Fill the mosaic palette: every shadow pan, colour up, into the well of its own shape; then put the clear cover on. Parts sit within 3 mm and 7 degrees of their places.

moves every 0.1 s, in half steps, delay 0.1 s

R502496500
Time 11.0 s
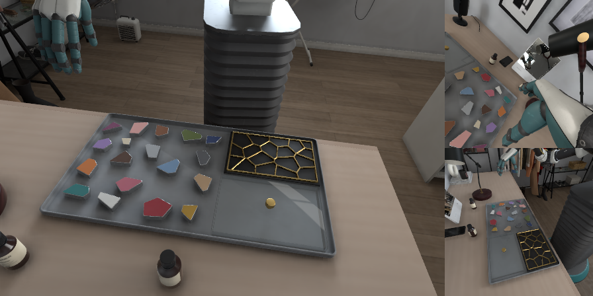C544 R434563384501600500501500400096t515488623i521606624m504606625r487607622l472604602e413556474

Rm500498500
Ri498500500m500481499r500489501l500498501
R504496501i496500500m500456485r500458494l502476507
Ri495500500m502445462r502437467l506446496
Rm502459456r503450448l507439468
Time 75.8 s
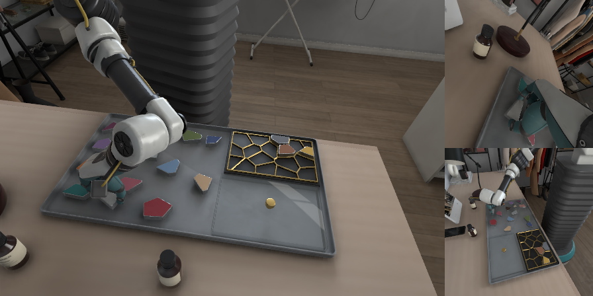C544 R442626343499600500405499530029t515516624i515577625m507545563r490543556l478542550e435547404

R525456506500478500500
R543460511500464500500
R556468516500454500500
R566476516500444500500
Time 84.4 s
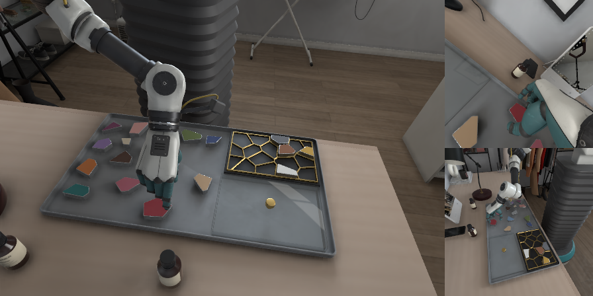C544 R476619340501600500487500401037t515511624i515583626m507544574r490540566l478539559e417538407

R475524494500518502500
R486516497500510502500
R496506499
hold
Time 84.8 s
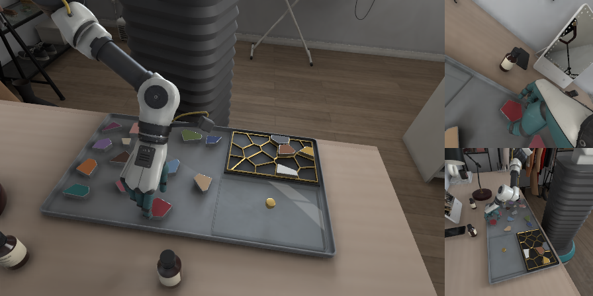C544 R470624338500600500473500404037t515511624i515583626m507544574r490540566l478539559e419543410

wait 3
R504498501
R506498501
hold
hold
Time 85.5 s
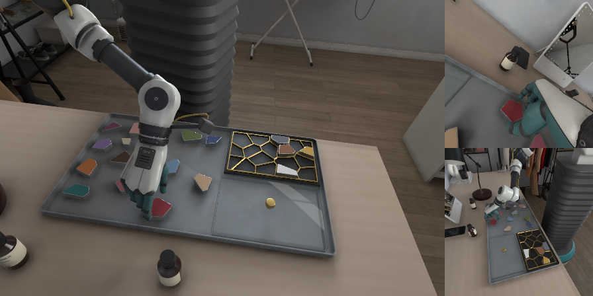C544 R470625338500600500472500404037t515511624i515583626m507544574r490540566l478539559e419544410

hold
R500506500
R498516501
R498520501
R500514502
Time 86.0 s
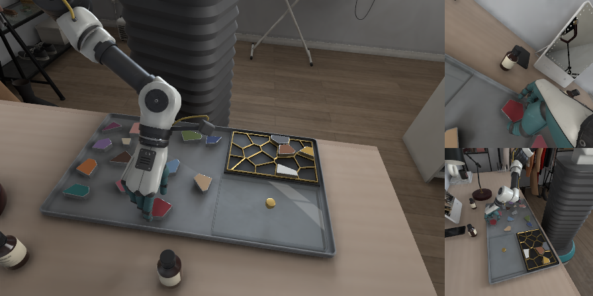C544 R470626338500600500473500404037t515511624i515583626m507544574r490540566l478539559e420545412

R502508500
R502502500500500500500
hold
hold
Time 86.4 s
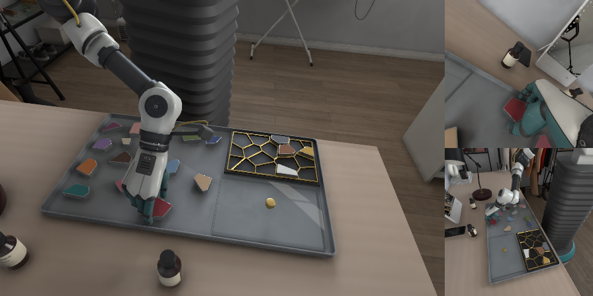C544 R470629338500600500472500404037t515511624i515583626m507544574r490540566l478539559e422548413

Rt500505500i500495500
hold
Ri500495500
R501498502t500504500i500495500
Rt500504500i500495500
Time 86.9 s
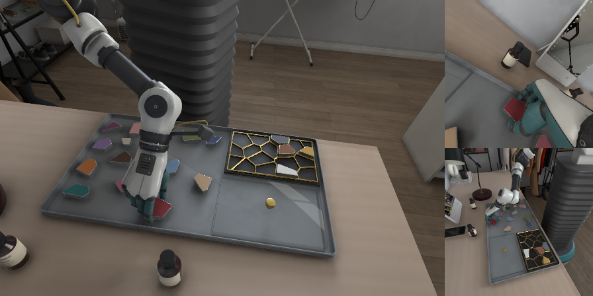C544 R470629338500600500472500404031t515515624i515578626m507544574r490540566l478539559e422548413

Rt500499500i500499500
Rt500503499i500495499r500500499
Rt501508499i501491499m500500497r500500497l501500498
Rt501512498i501489498
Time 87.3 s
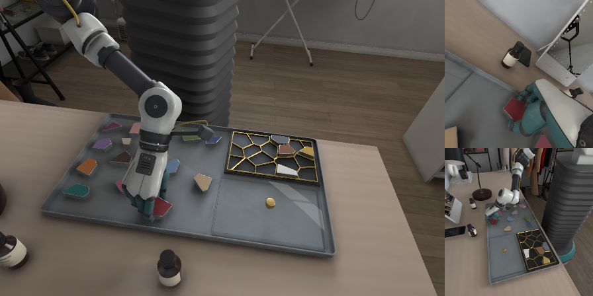C544 R470629338500600500472500404029t515516624i515576625m507544574r490540566l478539559e422548413

Rm500500497r500500497l501500497
Rt500513498i501488498m500500497r500500497
Rm500500497r500500497l501500498
Rm500500497r500500497l500500498
Rm500500497r500500497l500500498
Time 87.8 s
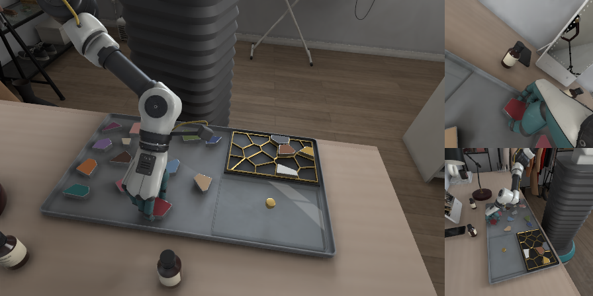C544 R470629338500600500472500404027t515517624i515575625m507544569r490540561l479539556e422548413

R502492500
R502488500t501512498m500500497r500501497l500501498
R502480500
R501472502
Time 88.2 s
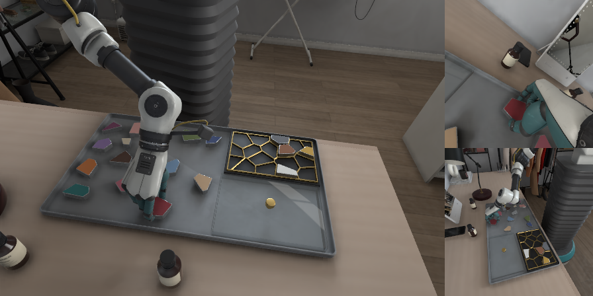C544 R470628338500600500472500404027t515517624i515575625m507544566r490540558l479540553e421547413

R506462508500494500500t501512499m500501498r499501499l500501499
R515458516500484500500
R528460529502472500500
R540466545502458500500r500502499l500501499
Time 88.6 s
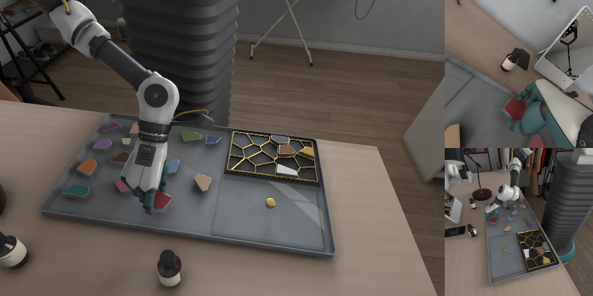C544 R471622339500600500477500403028t515517624i515575625m507545563r490541557l478541552e417540409

R552474558500446500500
R559482568500438500500
R563488571500436500500
R564492574500432500500
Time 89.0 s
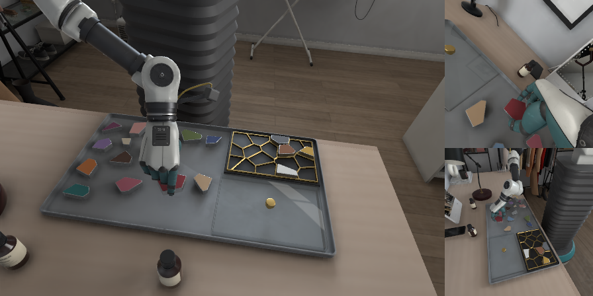C544 R479618349500600500510500400028t515517624i515575625m507545563r490543556l478542551e413530406

R565496572500432500500
R564498574502432499500
R565498572502432499500
R565498572500432500500
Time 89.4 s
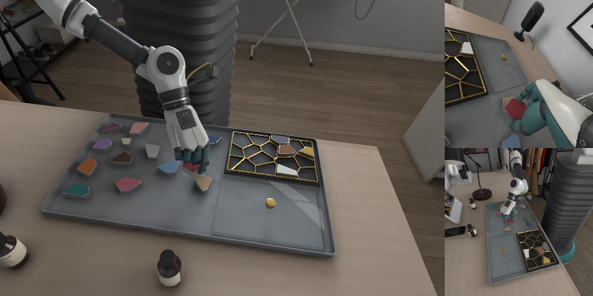C544 R492617363500600500552500415028t515517624i515575625m507545563r490543556l478542551e411532409

R567498572500432500500
R567498572500432500500
R563496569500432500500
R563496569500432500500
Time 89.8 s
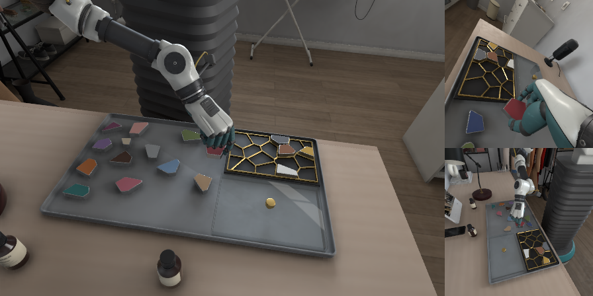C544 R504617377500600500585500447028t515517624i515575625m507545563r490543556l478542551e412541415

R560500566500434500500
R555504563500440500500
R547510553500450500500
R537516542500460500500
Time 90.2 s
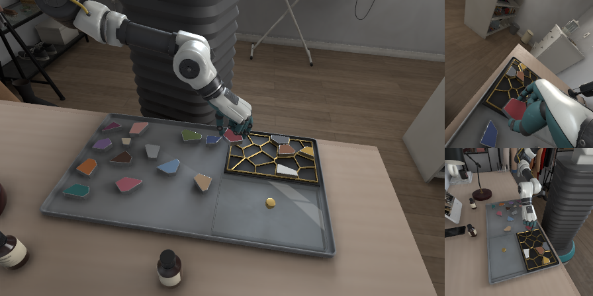C544 R515617390500600500599500487028t515517624i515575625m507545563r490543556l478542551e419550419

R526518529502470500500
R516516518500482500500
R510510511500490500500
hold
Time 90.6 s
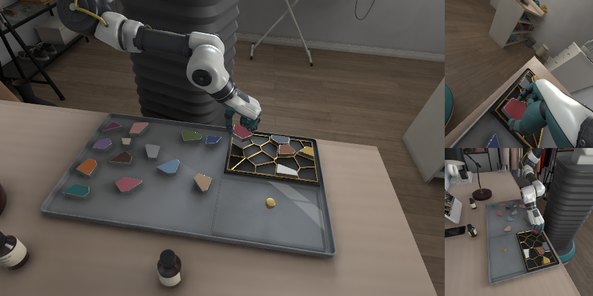C544 R521621396500600500600500509028t515517624i515575625m507545563r490543556l478542551e425558424

hold
hold
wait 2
R500500500
hold
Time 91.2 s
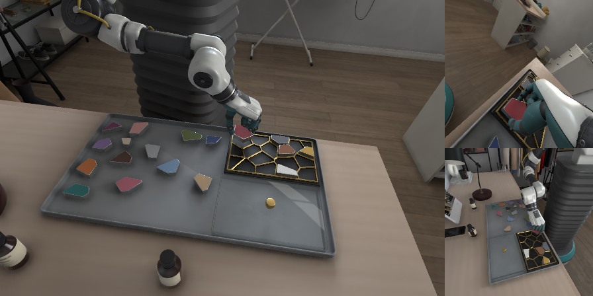C544 R522622397501600500599499510028t515517624i515575625m507545563r490543556l478542551e426559424

hold
hold
R501506502
R503514503
R503518503500500502500
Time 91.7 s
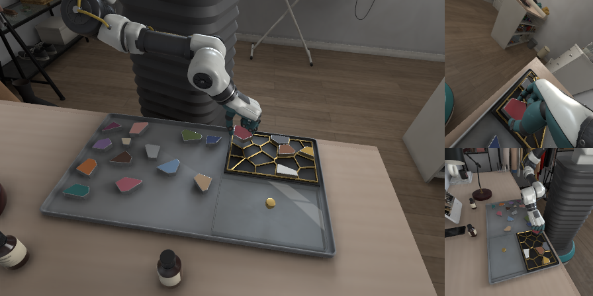C544 R521622396500600500599499510028t515517624i515575625m507545563r490543556l478542551e426559424

R502516500
R502510500
R502506500
R502502500
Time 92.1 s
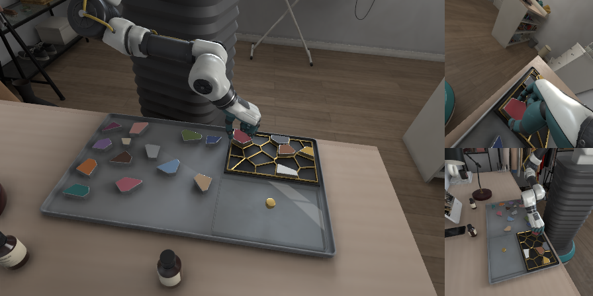C544 R521626397500600500599500510028t515517624i515575625m507545563r490543556l478542551e428561427

Rt500509499i501491499
Rt500503500i500497500
R501498502t500499500i500501500
Rt500497500i500503500
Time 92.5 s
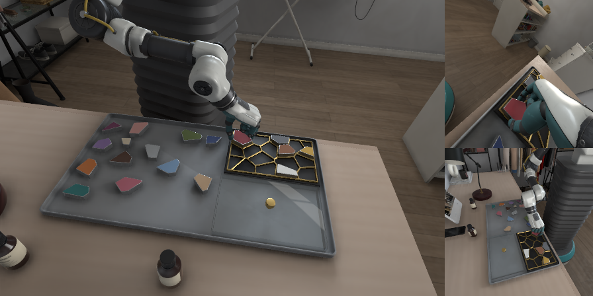C544 R521627396500600500599500510029t515516625i514576626m507545563r490543556l478542551e428562427

Rt500496500i500504500
Rt500496500
Rt500498500i500502500m500499504r500499502l500499501
Rm500498507r500498506l501498505
